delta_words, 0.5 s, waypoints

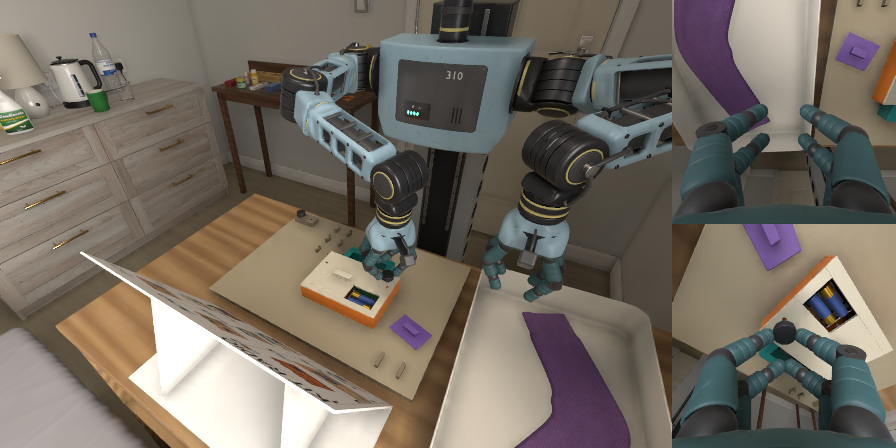R 77 473 501, -4 99 17, -97 0 -22, 19, tips 19 -16 131, 19 18 130, -19 7 127, -19 -5 127. L 269 409 388, 2 100 3, -85 0 53, 32, tips 19 24 131, 19 -24 131, -19 -24 131, -19 24 131. Base. Camera 563, -3 59 81, 100 4 0

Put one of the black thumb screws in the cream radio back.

R left 1 down 10 close 15t500510496i503483494m500494497r500506496 L right 0 tipaway 0 open 1t500500500i500499500m500500500r500500500 B500500500
